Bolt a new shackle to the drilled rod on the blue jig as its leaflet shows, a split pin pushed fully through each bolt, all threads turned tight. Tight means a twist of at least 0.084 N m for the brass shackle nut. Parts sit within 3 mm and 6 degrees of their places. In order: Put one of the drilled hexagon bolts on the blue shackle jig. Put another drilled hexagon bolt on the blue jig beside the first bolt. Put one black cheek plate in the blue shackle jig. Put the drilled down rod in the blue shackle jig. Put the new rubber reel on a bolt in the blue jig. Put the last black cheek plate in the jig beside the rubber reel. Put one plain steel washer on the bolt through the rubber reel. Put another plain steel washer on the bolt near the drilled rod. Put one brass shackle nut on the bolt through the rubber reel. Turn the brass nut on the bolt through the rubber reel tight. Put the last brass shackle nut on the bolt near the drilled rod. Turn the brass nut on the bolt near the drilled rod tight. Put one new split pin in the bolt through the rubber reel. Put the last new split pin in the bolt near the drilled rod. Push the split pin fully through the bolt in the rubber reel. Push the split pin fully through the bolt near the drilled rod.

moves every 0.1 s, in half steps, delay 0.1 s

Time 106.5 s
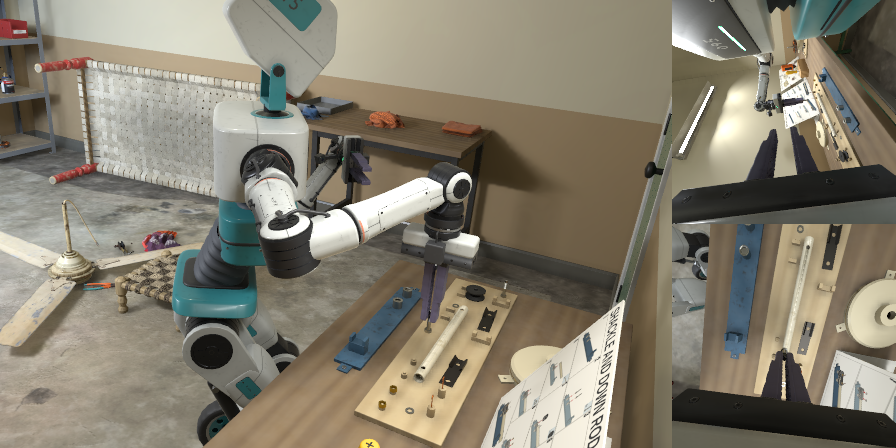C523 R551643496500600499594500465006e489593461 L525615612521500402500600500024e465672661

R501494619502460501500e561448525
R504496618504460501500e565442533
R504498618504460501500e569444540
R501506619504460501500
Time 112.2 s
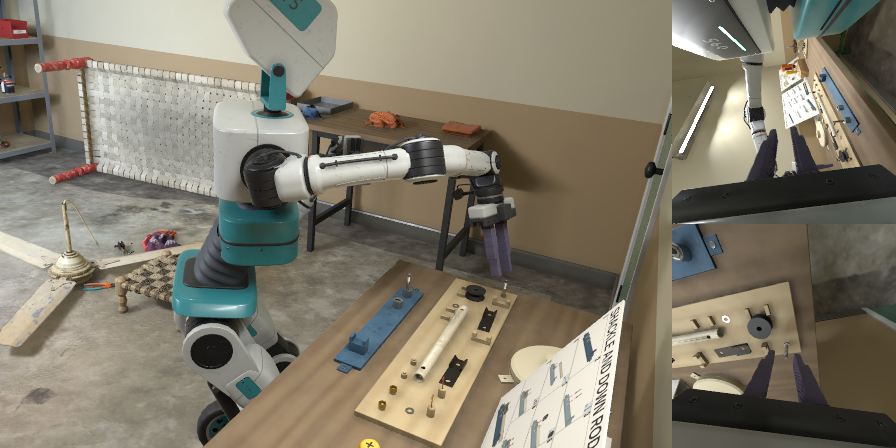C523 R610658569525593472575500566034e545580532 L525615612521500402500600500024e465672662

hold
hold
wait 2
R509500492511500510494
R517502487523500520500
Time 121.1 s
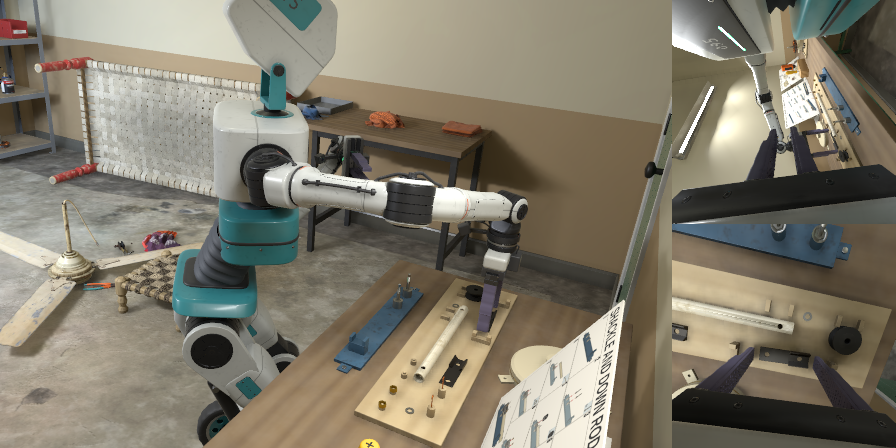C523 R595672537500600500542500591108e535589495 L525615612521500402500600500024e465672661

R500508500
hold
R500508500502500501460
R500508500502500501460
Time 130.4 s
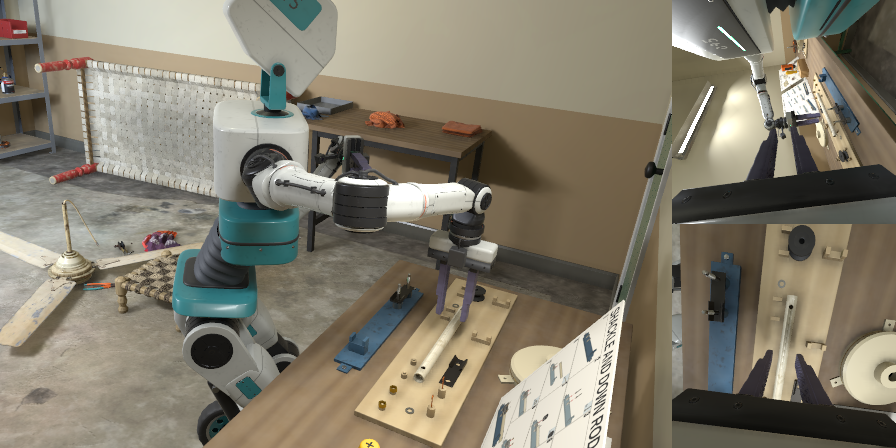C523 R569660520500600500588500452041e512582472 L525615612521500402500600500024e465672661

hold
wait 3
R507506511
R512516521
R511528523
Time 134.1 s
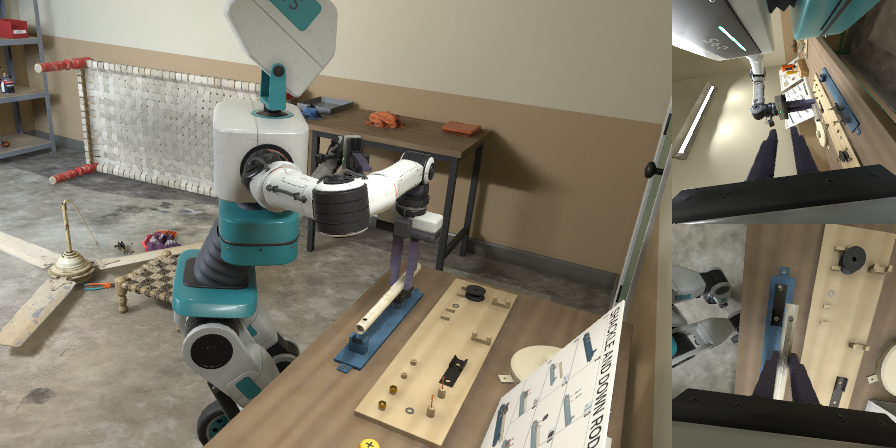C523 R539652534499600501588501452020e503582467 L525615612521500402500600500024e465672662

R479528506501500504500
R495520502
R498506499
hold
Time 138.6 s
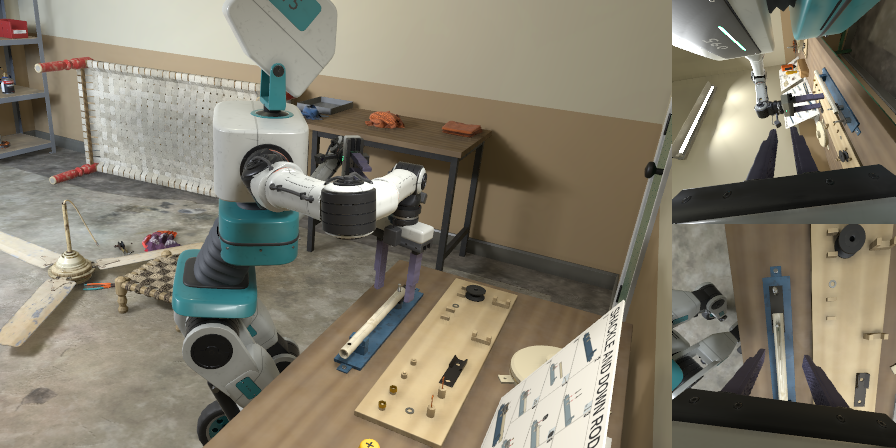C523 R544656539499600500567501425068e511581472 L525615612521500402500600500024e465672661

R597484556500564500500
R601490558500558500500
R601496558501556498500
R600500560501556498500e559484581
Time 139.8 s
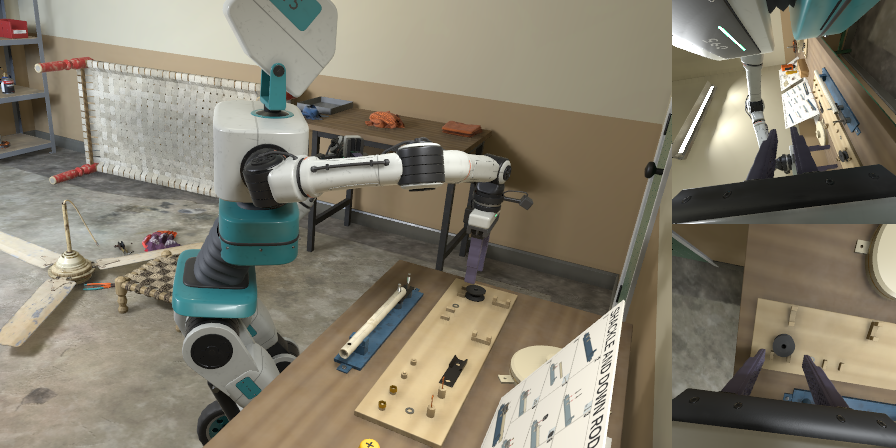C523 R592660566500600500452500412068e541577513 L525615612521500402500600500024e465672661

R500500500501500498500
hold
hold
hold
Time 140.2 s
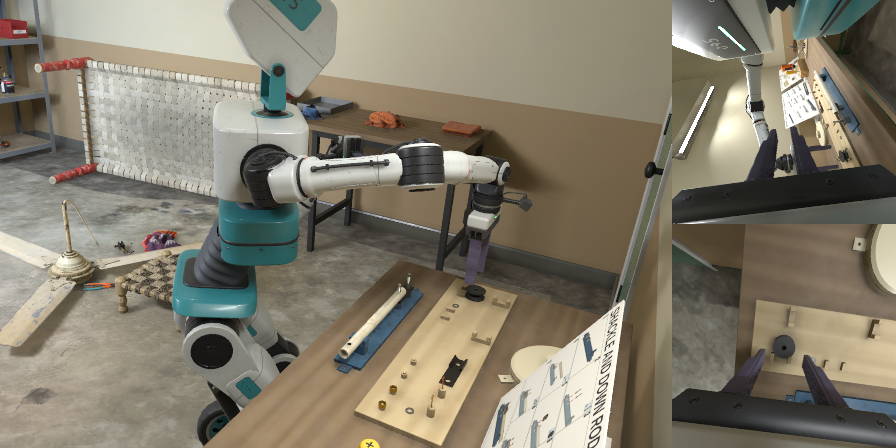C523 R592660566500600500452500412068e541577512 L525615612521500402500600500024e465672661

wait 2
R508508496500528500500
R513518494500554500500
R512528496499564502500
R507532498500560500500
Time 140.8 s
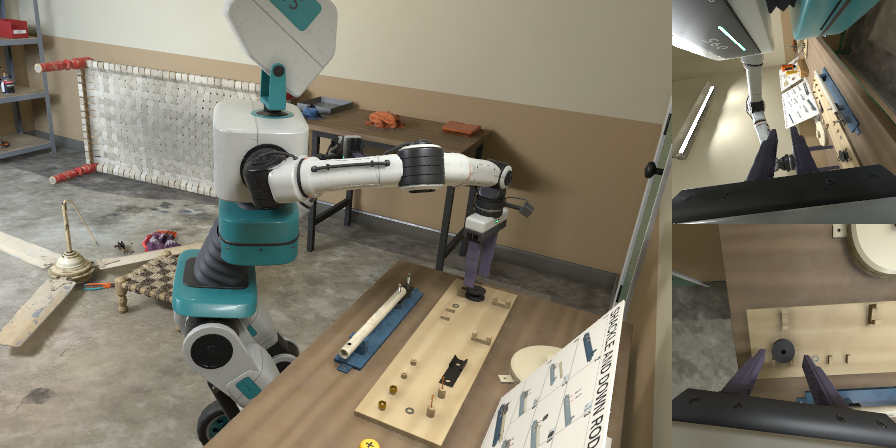C523 R594663565500600500426500432068e542578514 L525615612521500402500600500024e465672661

R502534501500540500500
R500532500500518500500
R502526501500506500500
R502520501500502500494
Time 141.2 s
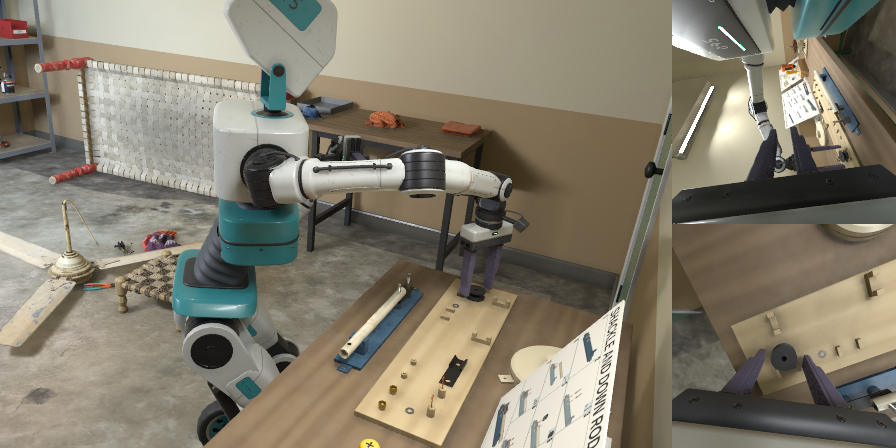C523 R594670565500600500414500448068e543581515 L525615612521500402500600500024e465672661

R500512500
hold
hold
hold
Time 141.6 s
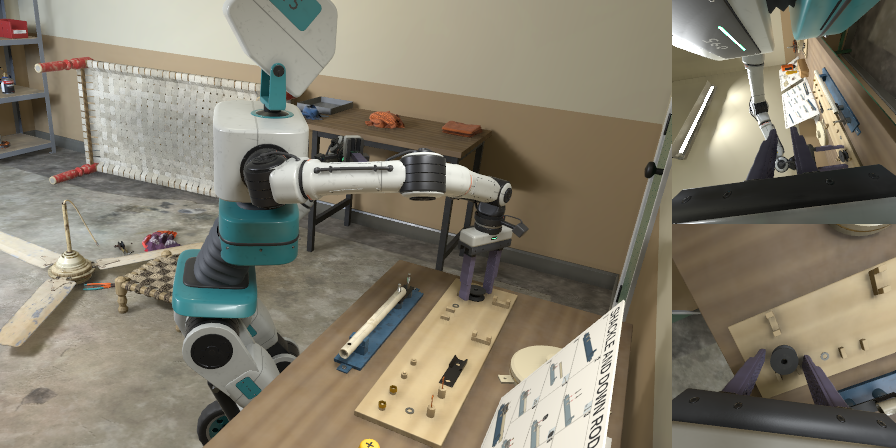C523 R594672565500600500414500448063e543582515 L525615612521500402500600500024e465672661

R500498500500498500494
hold
R506498502501500498494
hold
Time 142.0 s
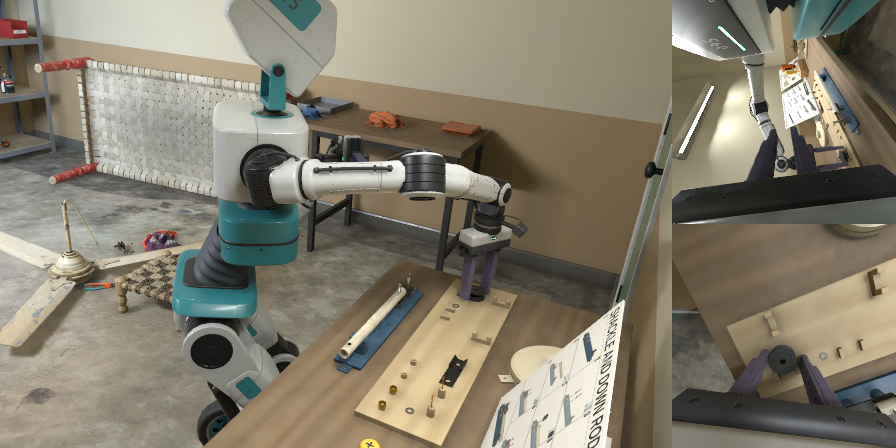C523 R593672565499600499415499448054e543582515 L525615612521500402500600500024e465672661

R507498504501500498494
hold
R507498504503500499494
Re499490504
hold
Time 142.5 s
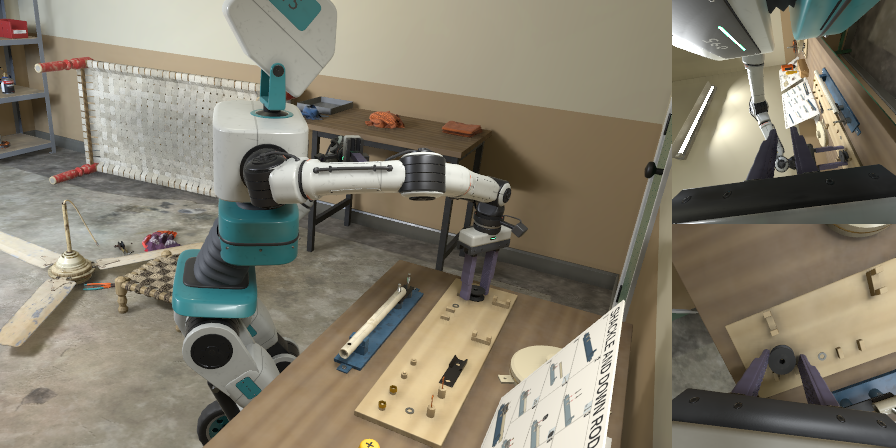C523 R593672564499600500415499447053e543581515 L525615612521500402500600500024e465672661

hold
R507498504501502498504
hold
hold
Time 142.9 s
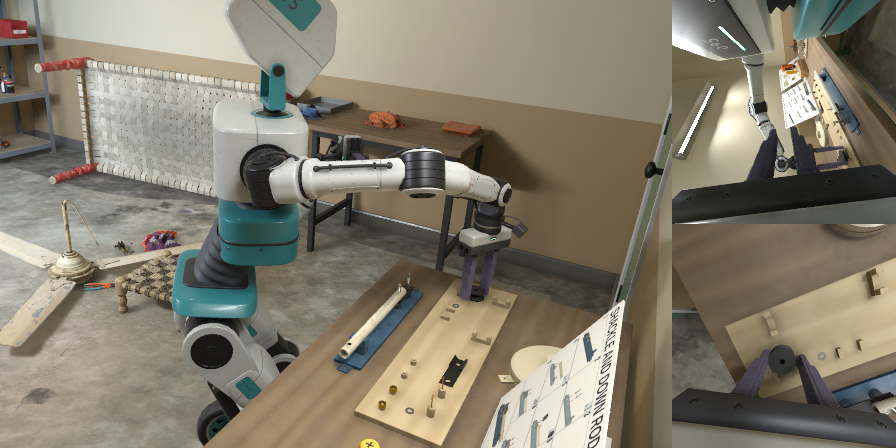C523 R593672564499600499415499448052e543581515 L525615612521500402500600500024e465672661

hold
hold
hold
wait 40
R504498501501500498490
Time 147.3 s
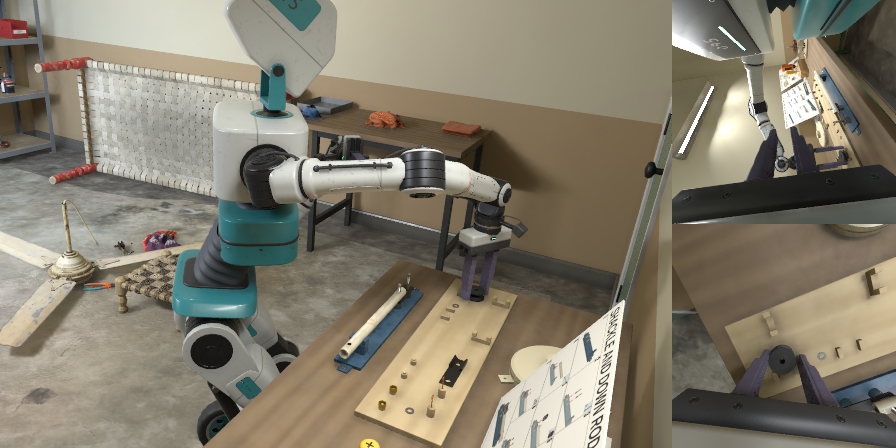C523 R593672564499600499415498448052e543581515 L525615612521500402500600500024e465672661

R501498498500500500512
hold
hold
hold
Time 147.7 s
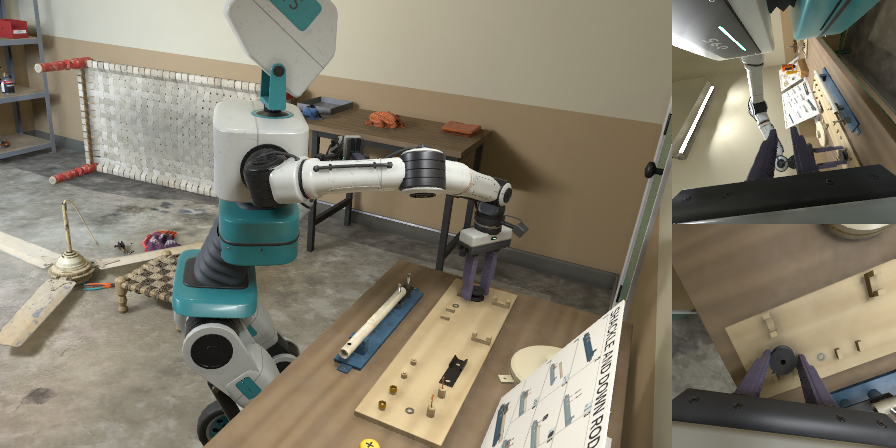C523 R593672564499600499415499448064e543580515 L525615612521500402500600500024e465672661

hold
hold
R500498500
R500488500
R500474500
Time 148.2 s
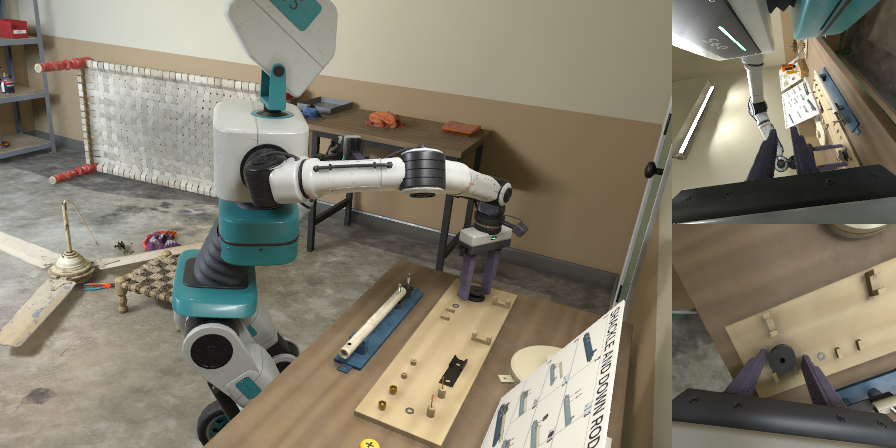C523 R593671564499600499415498448064e543580515 L525615612521500402500600500024e465672662

R498464499
R500458500
R500462500
R500468500
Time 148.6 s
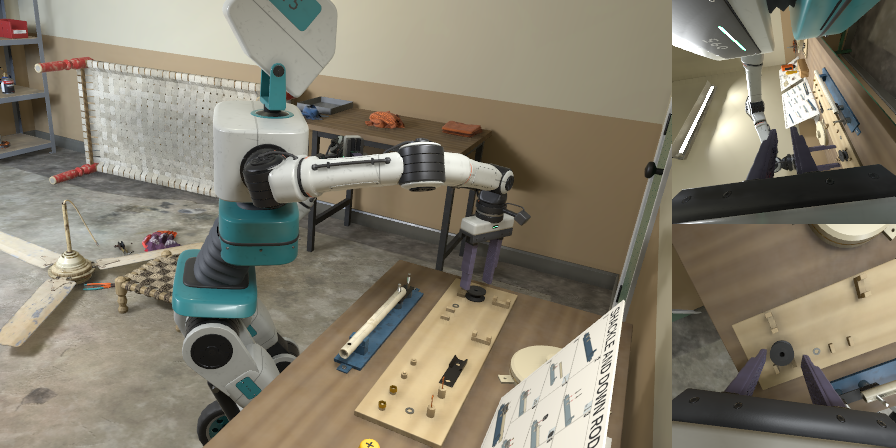C523 R593662564499600499415499448064e542576514 L525615612521500402500600500024e465672661

R500482500
R500494500
hold
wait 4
R501500509501500498504
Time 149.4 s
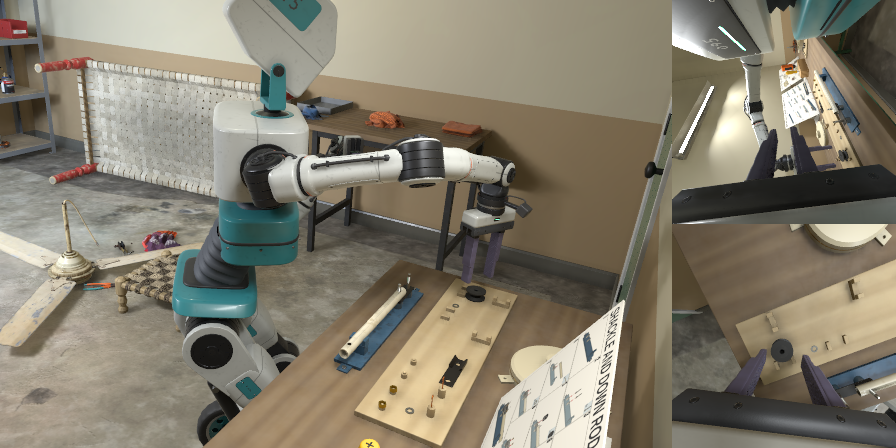C523 R593660564499600499415498448064e541575514 L525615612521500402500600500024e465672661

R500500517
R500500513501500498500
hold
hold
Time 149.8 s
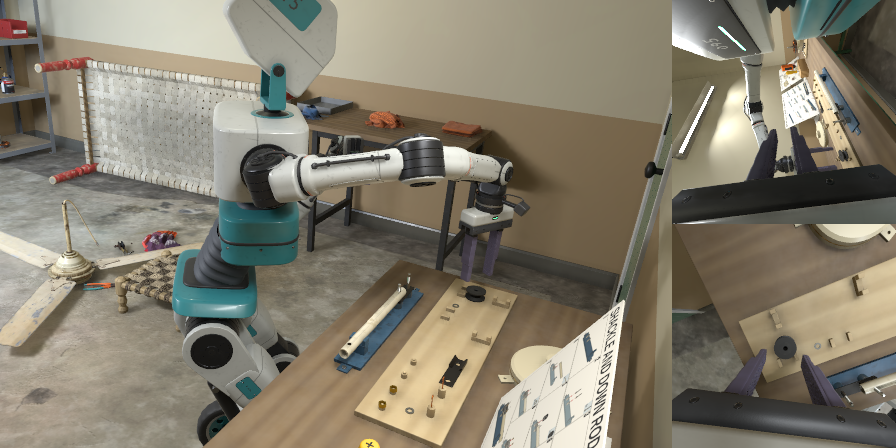C523 R593660566500600500415500448068e542575515 L525615612521500402500600500024e465672661

hold
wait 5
R502510494500516500500
R504522489500530500500
R504532489500534500500
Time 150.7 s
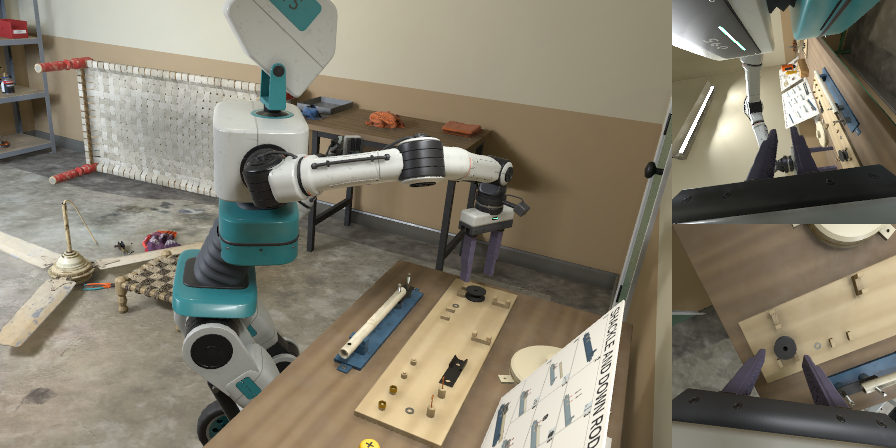C523 R594661566500600500411500455068e542576515 L525615612521500402500600500024e465672662

R504534495500532500500
R501534498500518500500
R500530500
R501524498500500500500
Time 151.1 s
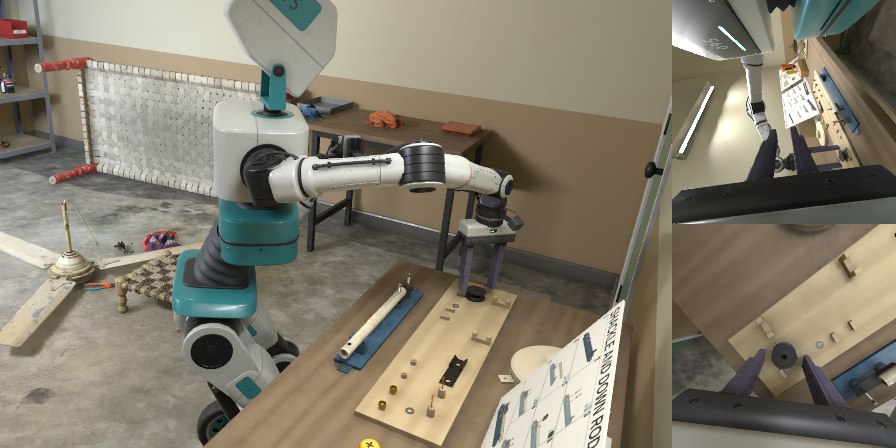C523 R594669564500600500404500472068e543579515 L525615612521500402500600500024e465672662

R500516500
R500508500
R500506500500500500494
hold
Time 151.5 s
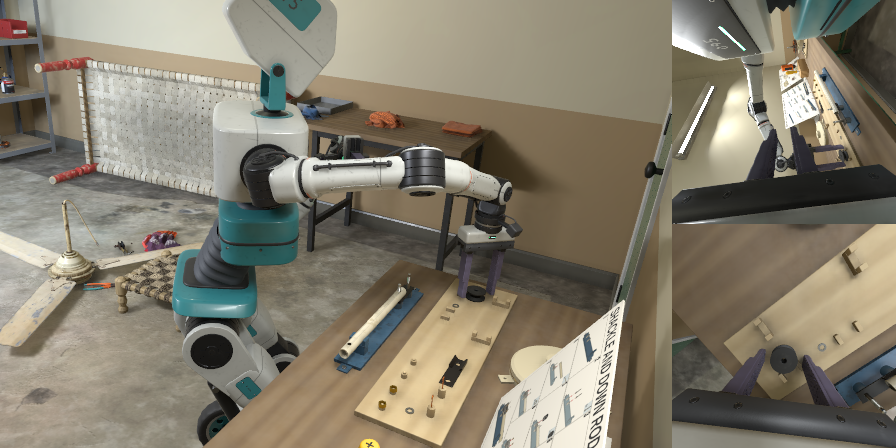C523 R594671564500600500404500472068e543580515 L525615612521500402500600500024e465672661

hold
hold
R504506501501500498494
hold
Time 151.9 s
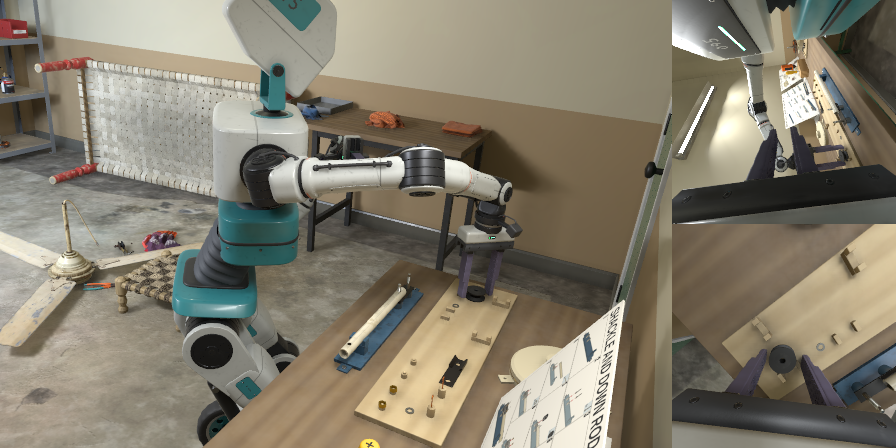C523 R593671564498600500404498472060e543580515 L525615612521500402500600500024e465672661

R506506502501500496494
hold
R508506503501500496494
hold
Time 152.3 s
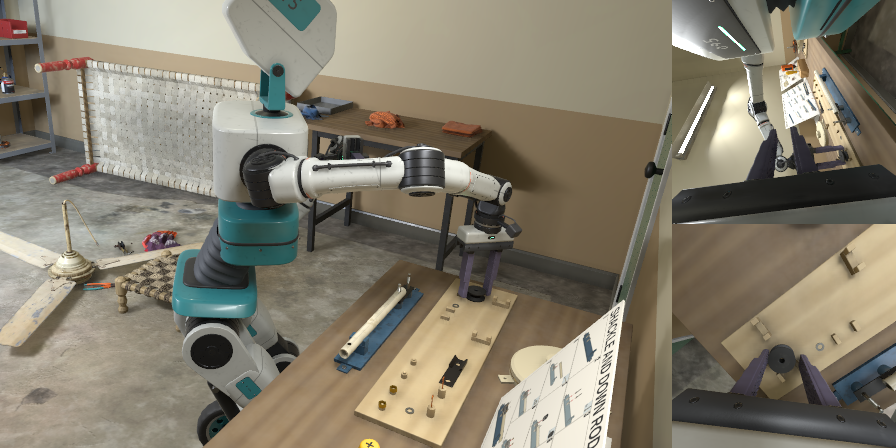C523 R594671564499600500404499472050e543580515 L525615612521500402500600500024e465672661

R504506501501500498494
hold
R500506500501500498494
hold
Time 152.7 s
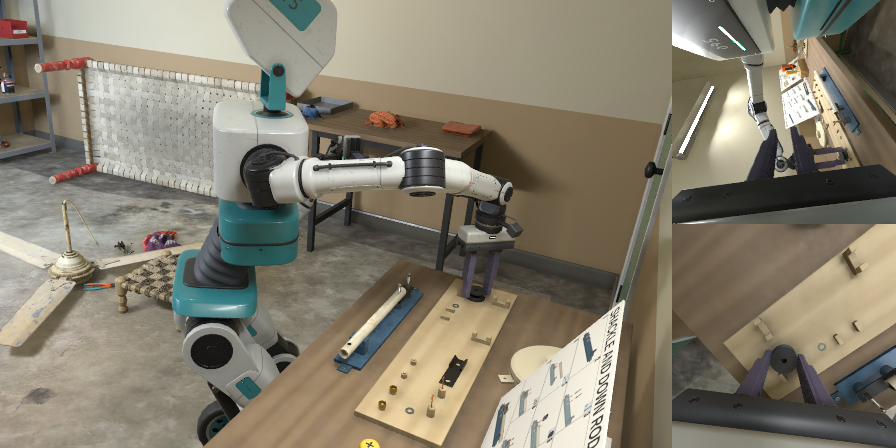C523 R594671564499600500404499472046e543580515 L525615612521500402500600500024e465672661

R502506501500500500494
hold
R502506501501500498504
hold
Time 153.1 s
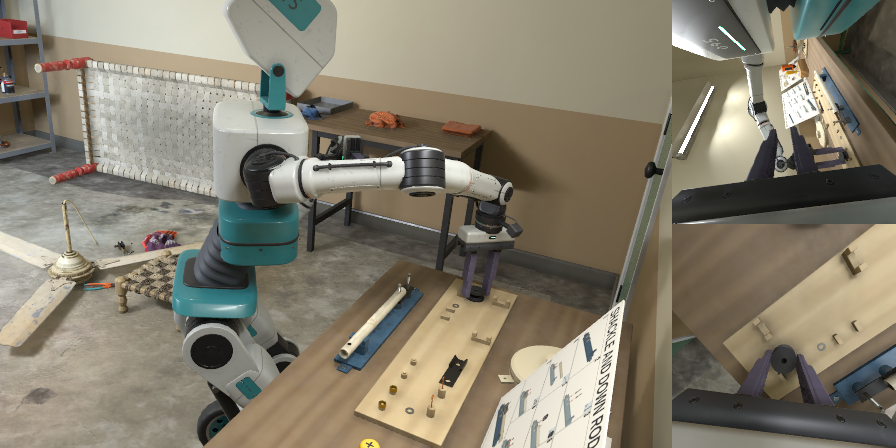C523 R594671564499600500404499472044e543580515 L525615612521500402500600500024e465672661

hold
hold
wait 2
R502482501
R502458501501496498500
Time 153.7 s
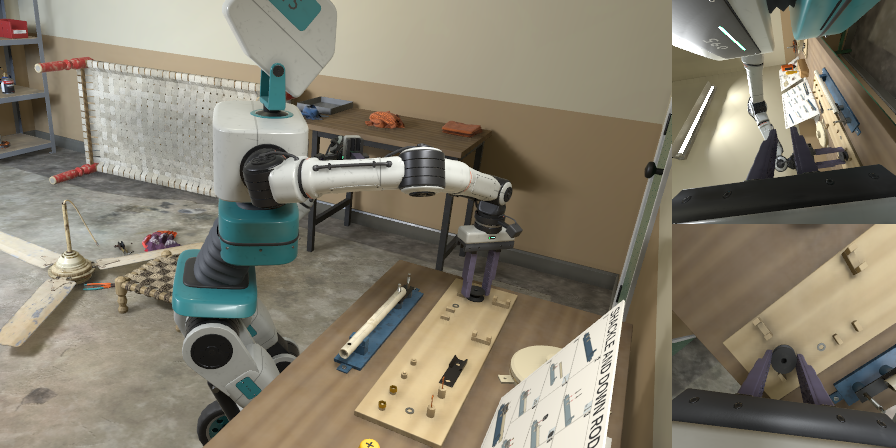C523 R594670564500600500404500472043e542579515 L525615612521500402500600500024e465672661

R496440501500470500500
R483436500500438500504
R465440498500416500500
R446446498500402500500
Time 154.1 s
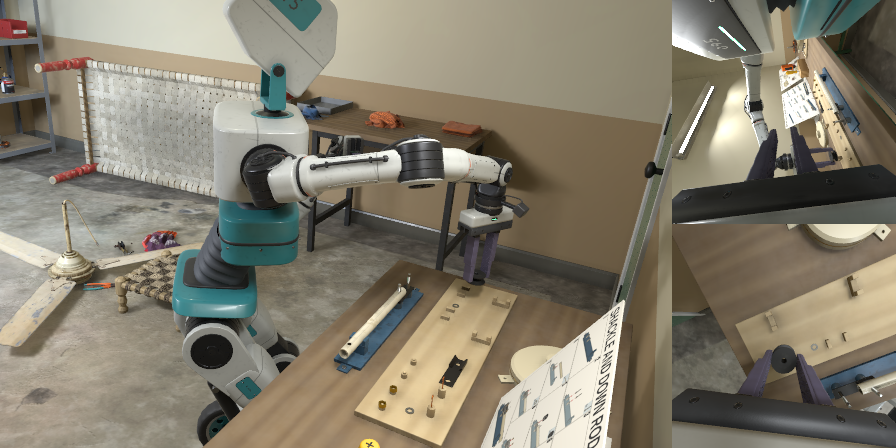C523 R590657564500600500423501436043e540574510 L525615612521500402500600500024e465672662

R427454498500396500500
R414460498500394500500e470478452
R408468498502394501500e470484452
R406476497502394501500e473494455
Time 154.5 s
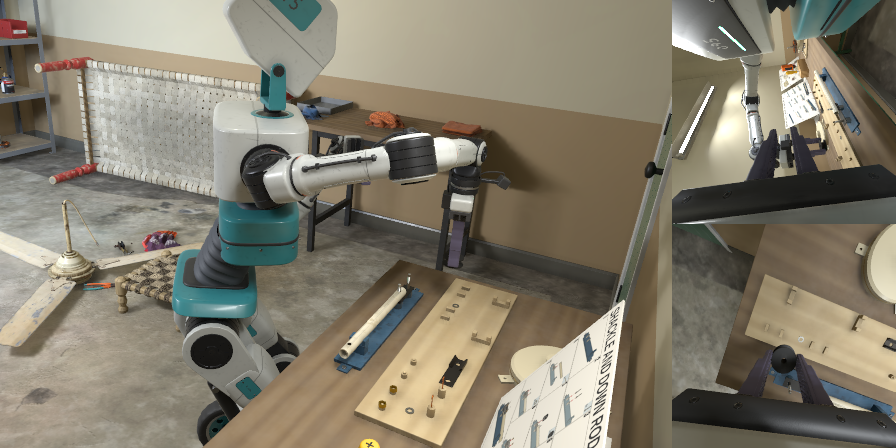C523 R572648564502600501493501400043e533570499 L525615612521500402500600500024e465672661

R410488497500396500500
R420500498500396500500
R439516500499394502500
R458528500499400502500e498518487
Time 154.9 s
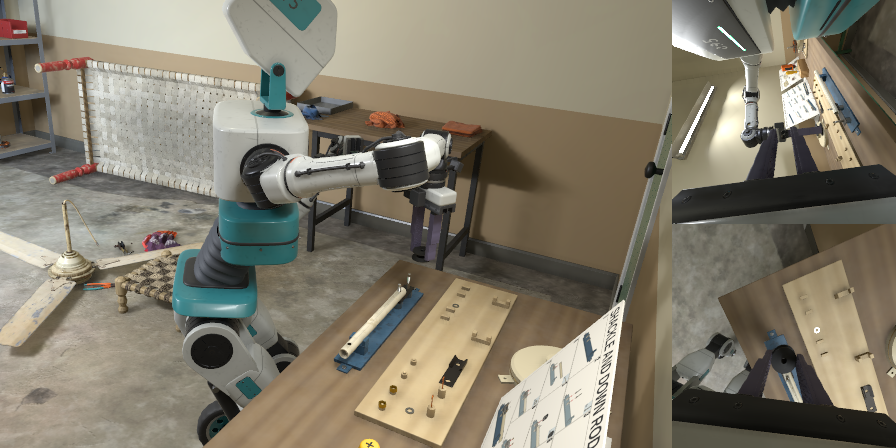C523 R555647564501600502567500426043e529572492 L525615612521500402500600500024e465672661

R477538500500434500500
R492538499500468500500
R498524499500488500500
hold
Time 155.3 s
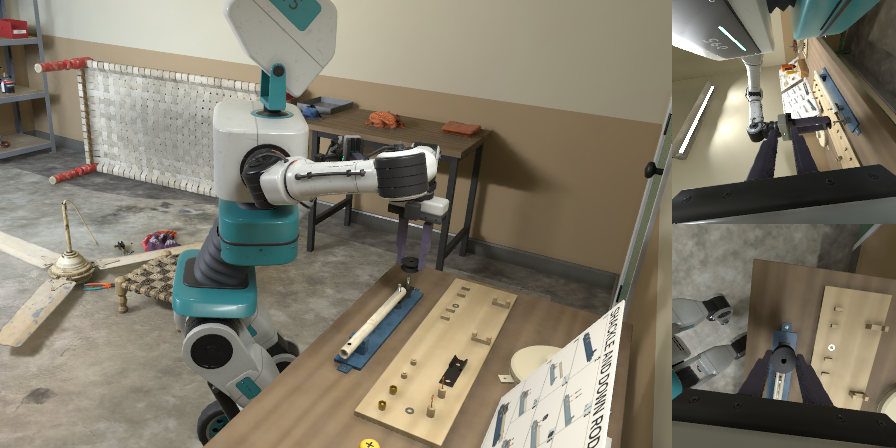C523 R552654564501600502588500452043e530575492 L525615612521500402500600500024e465672661

hold
R500500500
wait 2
R500508500
R499518502
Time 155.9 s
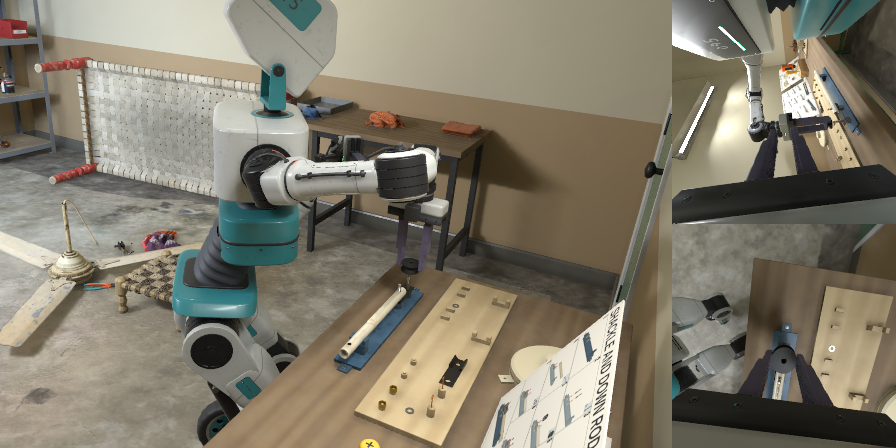C523 R552655564501600502588500452043e530575492 L525615612521500402500600500024e465672661

R499520502
R500518500
R500516500
R500516500
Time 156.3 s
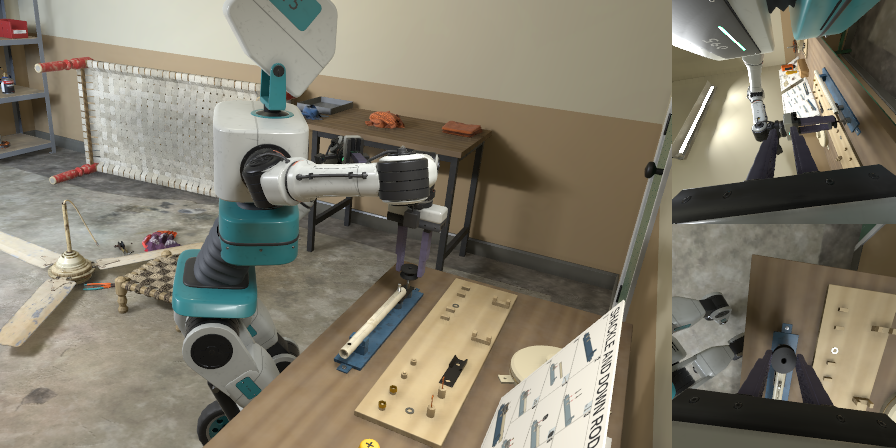C523 R552659564501600502588500452043e531577492 L525615612521500402500600500024e465672661

hold
hold
hold
R500500500500500500504
R500502500
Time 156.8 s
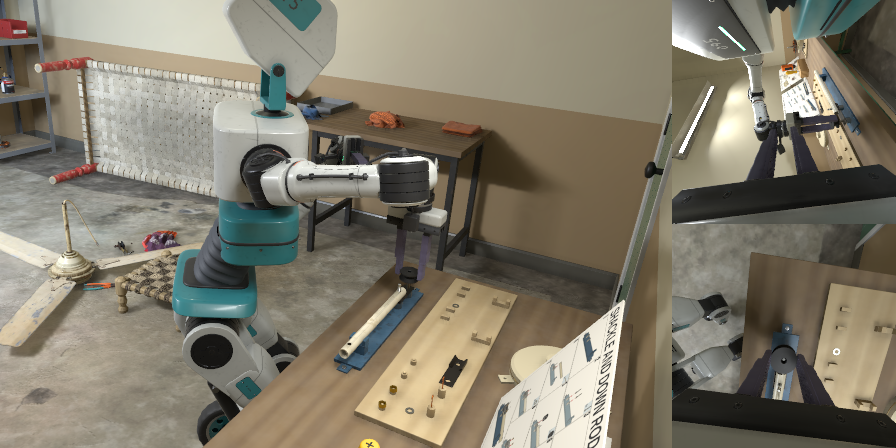C523 R552660564501600502588500452045e531578492 L525615612521500402500600500024e465672661

R500510500500500500504
R500518500
R500522500
R500522500
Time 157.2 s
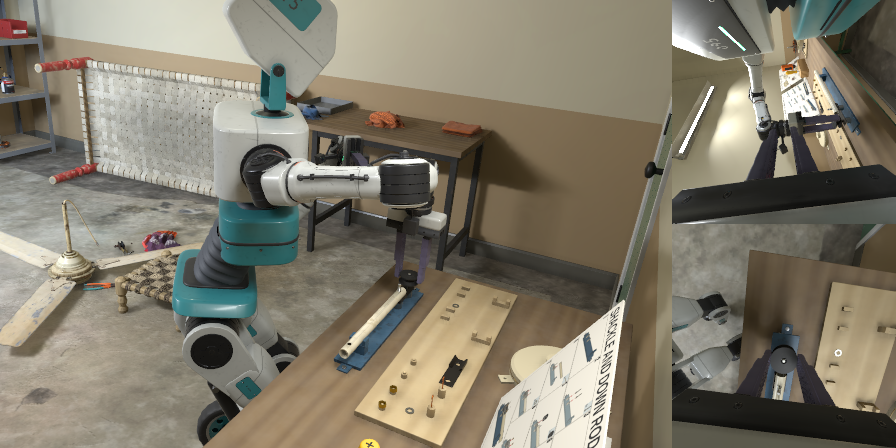C523 R552664564501600502588500452046e532579492 L525615612521500402500600500024e465672661

R500518500
R500512500500500500504
R500506500
hold
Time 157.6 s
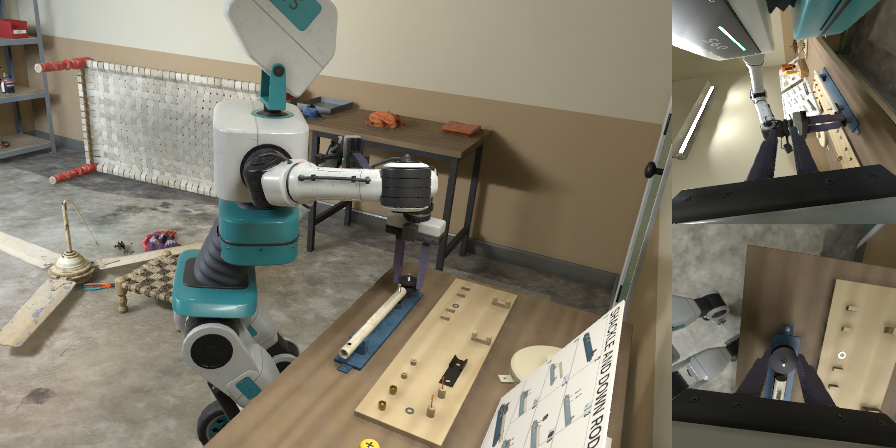C523 R552666564501600502588500452046e532580493 L525615612521500402500600500024e465672661

hold
hold
R500502500500500500516
hold
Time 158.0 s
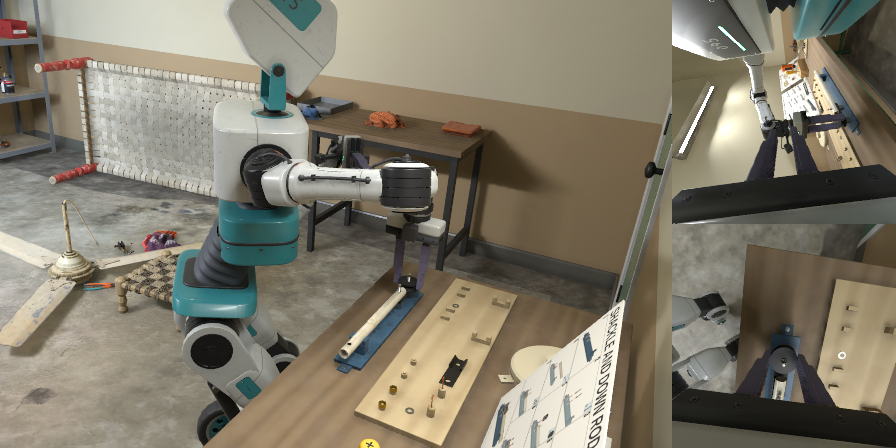C523 R552667564501600502588500452063e532580493 L525615612521500402500600500024e465672661

R500500500
hold
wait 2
R501480498500510500540
R502460488499524502540
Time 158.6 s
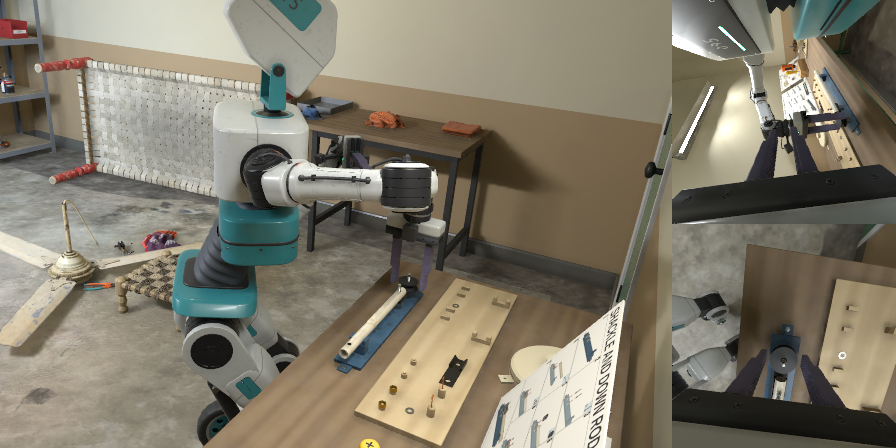C523 R552665564501600502586500449062e532580492 L525615612521500402500600500024e465672661

R507458460499544502540e471482467
R512468428500562500534e453490446
R515478401499564502500e438506428
R517484388499560502500e432518428
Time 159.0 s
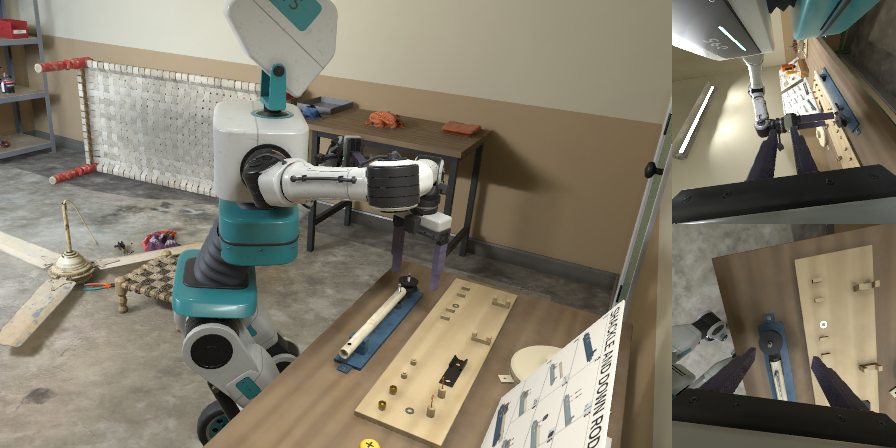C523 R554657550501600502559501419103e522578481 L525615612521500402500600500024e465672661

R522488381499554502500e430526434
R520492380497550501500e431528442
R521496378497550501500e437528455
R521498378497550501500
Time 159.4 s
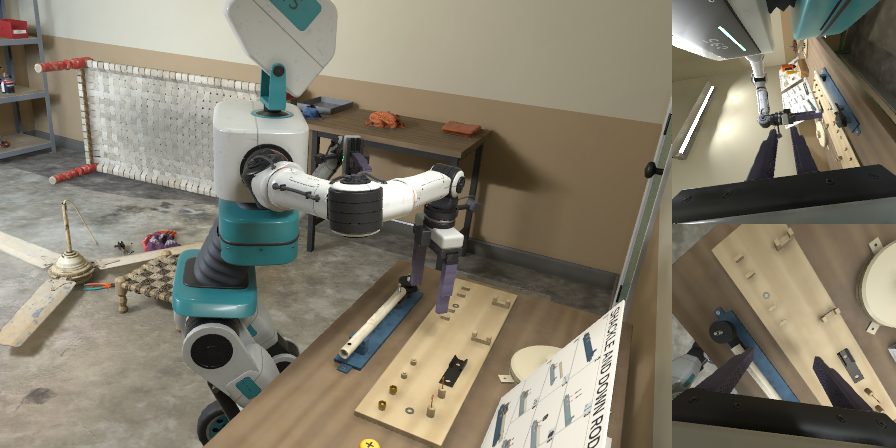C523 R559655523500600502522502403108e506585468 L525615612521500402500600500024e465672661

R520502380497552501500
R521506384496554501500
R518510398496552501500
R516514417497552501500
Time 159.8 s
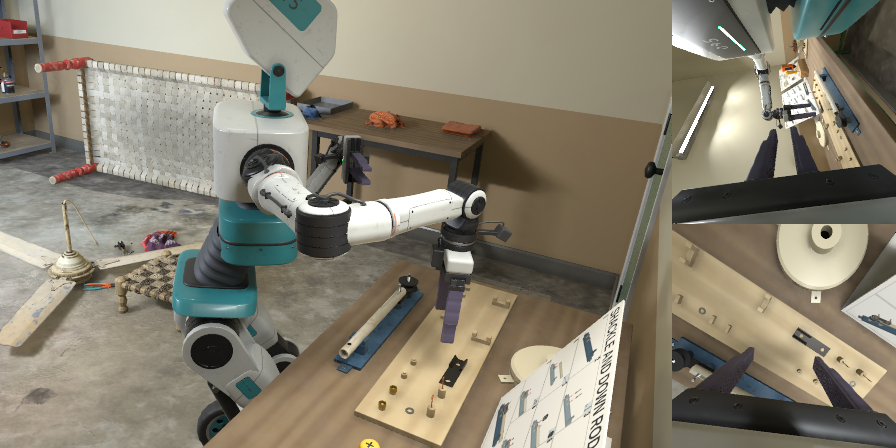C523 R562656499500600501482501402108e496591463 L525615612521500402500600500024e465672661

R512520441498554499500
R509520461496550499500
R505512480498530499500
hold
